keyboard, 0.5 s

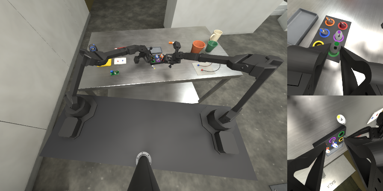R 167 551 614, -49 69 53, -87 -42 -25, 40. L 79 573 686, 62 70 35, 33 18 -93, 21. Camera 638, 0 88 48, 100 0 0

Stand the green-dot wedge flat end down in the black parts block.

R> a6 f9 s33 i18 q22 l17 L> d1 f7 w6 k5 q3 l3 x10
